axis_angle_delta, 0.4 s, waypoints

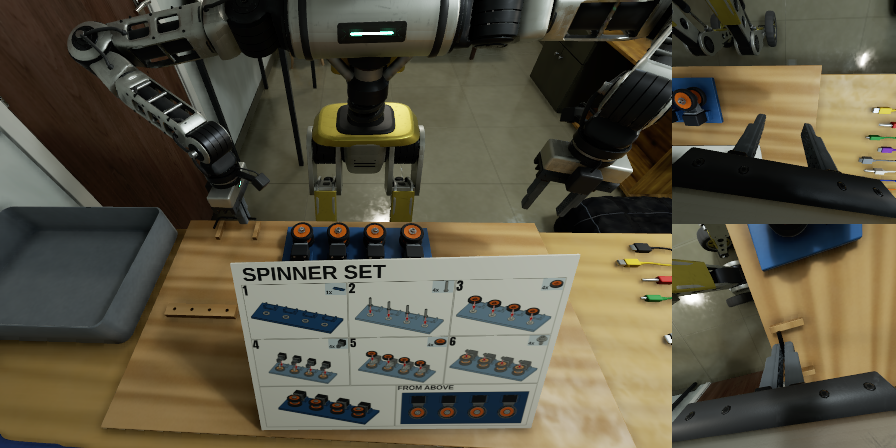R 256 -286 53, 1 2 -100, 100 -5 1, 5. L 309 322 160, -3 -6 -100, 23 97 -7, 50. Base. Camera 701 -24 593, -62 -6 -78, -5 100 -4

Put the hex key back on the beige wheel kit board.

right position: -0.3 -0.1 -0.3; rotation: -0.23 0.06 0.97 3.3; gripper: 0.0
left position: 0.4 2.7 0.0; rotation: 0.93 -0.37 0.00 3.8
base: 0.0 0.0 0.0
